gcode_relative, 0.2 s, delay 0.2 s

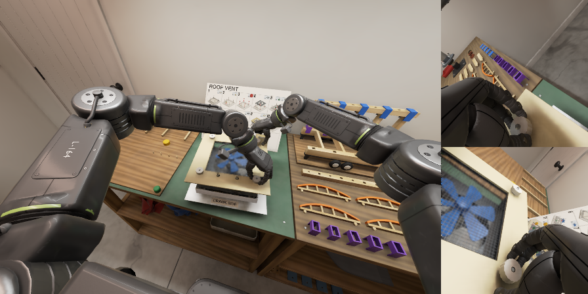R 622 -6 145, 0 0 -100, 26 97 0, 34, tips 14 16 104, 20 63 105, 5 62 105, -8 34 54, -18 33 49. L 431 -18 148, 0 -1 -100, 19 98 -1, 15, tips 14 -24 104, 22 -52 106, 4 -51 105, -9 -36 47, -18 -35 43. Base. Camera 131 22 542, 71 19 -68, 26 -97 0

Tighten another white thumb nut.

T1 G91 G1 X-0.6 Y-0.2 Z0.5 A0.0 B0.0 C0.0 S34.8
T2 G91 G1 X0.0 Y0.0 Z0.0 A0.0 B0.0 C0.0 S0.3
T2 M100 (index) -0.1 0.8 -1.7
